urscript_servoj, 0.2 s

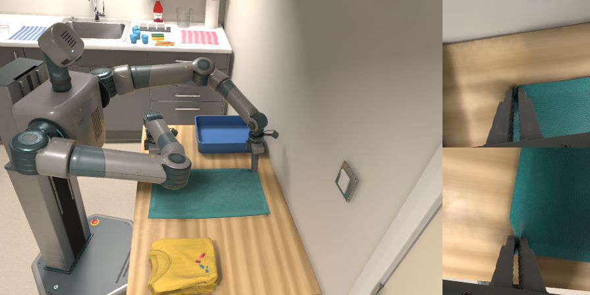R joints 81 -10 -98 114 -101 90 109, 320 153 795, 1 -4 -100, 28 -96 4, 8. L joints 98 29 -122 69 105 -61 51, 761 276 795, 10 -1 -100, 28 -96 4, 8. Torso joints 631. Base. Camera 704 -914 1798, -7 79 -61, 98 16 8
servoj([1.4090, -0.1763, -1.7175, 1.9934, -1.7590, 1.5678, 1.8992]) # right
rq_move(239) # right
servoj([1.7063, 0.5125, -2.1356, 1.2039, 1.8267, -1.0723, 0.8987]) # left
rq_move(239) # left
set_torso([0.631])
set_base([0.000, 0.000, 0.0000])

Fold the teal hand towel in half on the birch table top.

servoj([1.4076, -0.1650, -1.7211, 2.0010, -1.7615, 1.5660, 1.8964]) # right
rq_move(249) # right
servoj([1.6996, 0.5034, -2.1331, 1.1970, 1.8270, -1.0704, 0.9018]) # left
rq_move(249) # left
